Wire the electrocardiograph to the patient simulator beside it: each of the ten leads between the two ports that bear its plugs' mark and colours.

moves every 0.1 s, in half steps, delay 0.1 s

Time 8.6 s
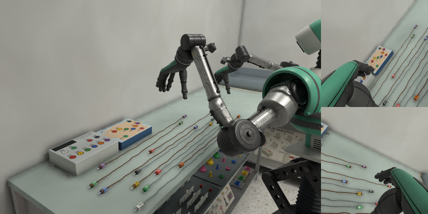C519 R574593585500600500444500583096t515488623i521606624m504606625r487607622l472604602e663571597 L511570492500600500555500416096t515512623i521394624m504394625r487393622l472396602e553584426

hold
R500506500e504488507 L500506500e496516512
R499524503e508476514 L498522501e485546530
R499542503e510480520 L499542503499500498500e479572543
R499550503497500499500e507494519 L499550503e478582548
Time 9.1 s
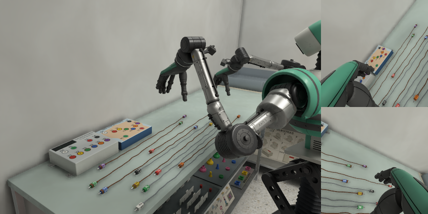C519 R574597585500600500444500583096t515488623i521606624m504606625r487607622l472604602e665567599 L511575492501600500555499416096t515512623i521394624m504394625r487393622l472396602e551593430

R499544503e503500517 L498546501e478578548
R500528500500500500500e500498512 L502532499e481558537
R502510496e501486506 L504514495501500502500e490530518
R502496496501500502500e505482501 L504498495
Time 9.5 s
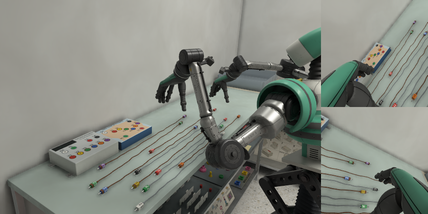C519 R574605585500600499444501583096t515488623i521606624m504606625r487607622l472604602e665567602 L510583492500600500555499416096t515512623i521394624m504394625r487393622l472396602e547605438

hold
hold
R500502500
E499500
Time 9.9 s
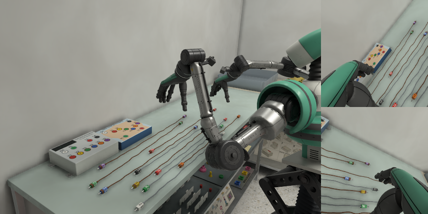C519 R574604585499600499444500583096t515488623i521606624m504606625r487607622l472604602e666565602 L511582492500600500555500416096t515512623i521394624m504394625r487393622l472396602e547605438

R500500500 E486502
E459506
E429510
E410513
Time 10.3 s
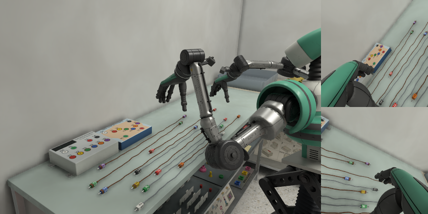C519 R574604585500600499444500583096t515488623i521606624m504606625r487607622l472604602e666565602 L511582492500600500555500416096t515512623i521394624m504394625r487393622l472396602e547605438

E412513
E437510
L500500500
hold
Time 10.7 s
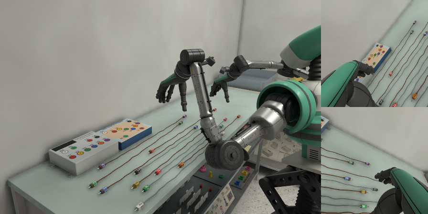C519 R574604585500600499444500583096t515488623i521606624m504606625r487607622l472604602e666565602 L511582492500600500555500416096t515512623i521394624m504394625r487393622l472396602e547605438

hold
hold
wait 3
Li499500500m500504500
Li498500500m500524497r500516501l500505502
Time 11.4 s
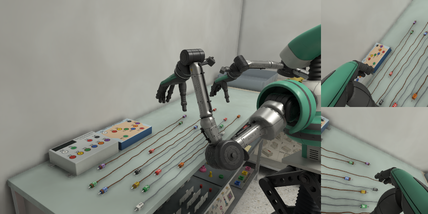C519 R574604585500600499444500583096t515488623i521606624m504606625r487607622l472604602e666565602 L511582492500600500555500416096t515512623i521394624m504394625r487393622l472396602e547605438

Li496500500m501551480r500543492l502529507
Li495500500m502556456r502563465l506558492
Lm502536456r503549448l507559464
Lm501513472r503524456l505535455
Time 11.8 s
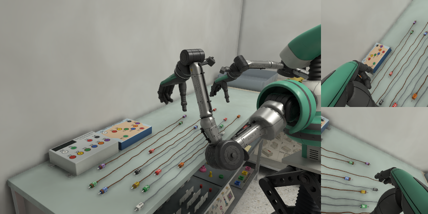C519 R574604585500600499444500583096t515488623i521606624m504606625r487607622l472604602e666565602 L511582492500600500555500416072t515512623i516395624m506454587r489456591l477452596e547605438

Lm501503491r501504479l501509468
Lm500501495l500499486
Lr500499496l501499494
Ri499500500m500496500
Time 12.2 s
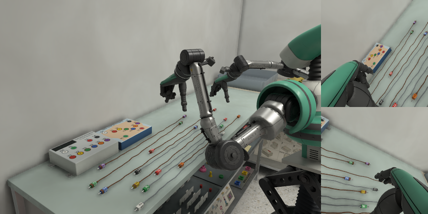C519 R574604585500600499444500583096t515488623i521606624m504606625r487607622l472604602e666565602 L511582492500600500555500416071t515512623i515396624m506457576r490460570l478461563e547605438

Ri497500500m500476497r500484501l500495502 Ll500500498
Ri496500500m501449480r500456492l502471507 Lr500500499
Ri495500500m502444456r502437465l506442492
Rm502464456r503451448l507441464
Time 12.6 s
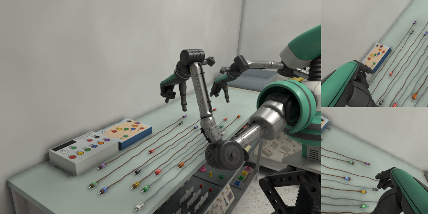C519 R574604585500600499444500583078t515488623i517605624m505557606r488563613l473574609e666565602 L511582492500600500555500416071t515512623i515396624m506456575r490460566l479461560e547605438

Rm501487472r502477456l505465455
Rm501497491l501491465
Rm500499495r500500495l500500488
Rr500500498l501500498
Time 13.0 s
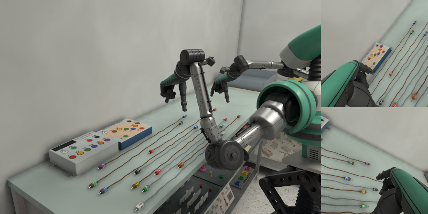C519 R574604585500600499444500583072t515488623i515605624m506543577r490540569l478539562e666565602 L511582492500600500555500416071t515512623i515396624m506456575r490460566l479461560e547605438

Rr500500498l501500498
L499500502
Rr500500498 L497504508
Rl500500499 L493508514499500497500e496504509
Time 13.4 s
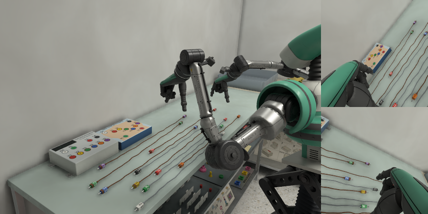C519 R574604585500600499444500583072t515488623i515605624m506544575r490540567l479539561e666565602 L510582493500600500555500416071t515512623i515396624m506456575r490460566l479461560e547605438

Rr500501499 L491512521e493506514
L489516528e493504514
L489520536499500497500e493508517
L486520543e490508522
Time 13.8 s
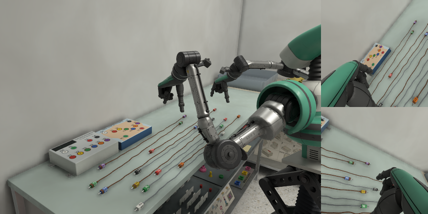C519 R574604585500600499444500583072t515488623i515605624m506544575r490540566l479539560e666565602 L508586498502600499555498416071t515512623i515396624m506456575r490460566l479461560e546606441

L484524549e490508527
L484530557498500499500e489510528
L484530564e488506533
L488532569497502501500e486508539
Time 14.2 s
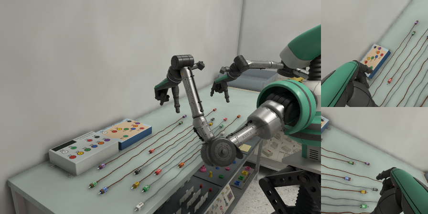C519 R574604585500600499444500583072t515488623i515605624m506544575r490540566l479539560e666565602 L505591508503600498554497416071t515512623i515396624m506456575r490460566l479461560e544607445

L489530574496504502500e486506539
L493532579495504504500e485504541
L495532585496504507500e486502543
L498532587493504510500e486500546
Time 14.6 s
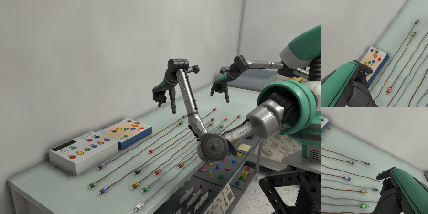C519 R574604585500600499444500583072t515488623i515605624m506544575r490540566l479539560e666565602 L503598526501600494552494415071t515512623i515396624m506456575r490460566l479461560e540608455

L501530589492504512500e486496546
L504528589493506514500
L507526588493506517500
L509524585492506519500e488488544
